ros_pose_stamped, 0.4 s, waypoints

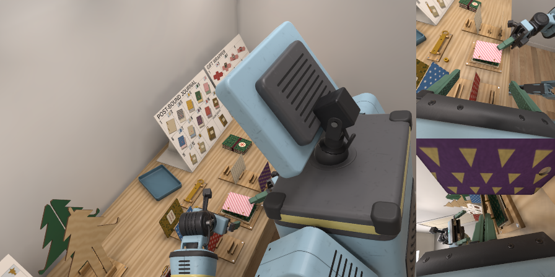R 321 -185 51, 69 70 -19, -9 -18 -98, 1. L 367 -14 130, 0 -70 -71, -100 0 1, 110. Base. Camera 21 598 1056, 40 -66 -64, -89 -46 -7
right_pose: {position: {x: 0.3206, y: -0.1854, z: 0.0515}, orientation: {x: -0.723, y: 0.273, z: -0.259, w: 0.579}}
right_gripper: {position: 0.0010}
left_pose: {position: {x: 0.3665, y: -0.0145, z: 0.1303}, orientation: {x: 0.656, y: -0.653, z: 0.265, w: 0.269}}
left_gripper: {position: 0.1100}
base: {forward: 0.0000, left: 0.0000, turn_left: 0.000}

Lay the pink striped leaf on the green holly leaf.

right_pose: {position: {x: 0.3209, y: -0.1862, z: 0.0502}, orientation: {x: -0.723, y: 0.274, z: -0.259, w: 0.579}}
right_gripper: {position: 0.0300}
base: {forward: 0.0001, left: -0.0001, turn_left: 0.000}
